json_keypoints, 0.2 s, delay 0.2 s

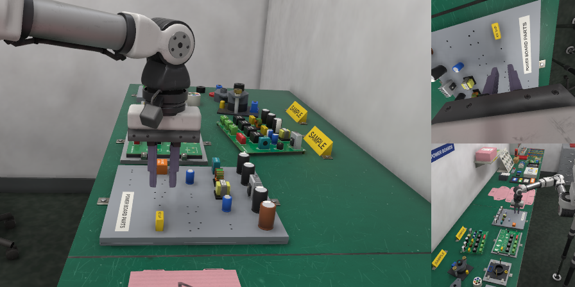R 629 -189 49, 0 0 -100, -100 0 0, 21. Base. Camera 620 -818 342, 14 93 -34, 99 -12 7
{"arm": {"points": [628.9, -189.9, 169.0, 649.5, -189.4, 49.0, 608.6, -189.3, 48.9]}, "base": [0.0, 0.0, 0.000]}

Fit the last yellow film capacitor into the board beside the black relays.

{"arm": {"points": [625.3, -260.2, 156.8, 645.8, -260.2, 36.8, 604.9, -260.1, 36.8]}, "base": [-0.1, -0.2, 0.000]}
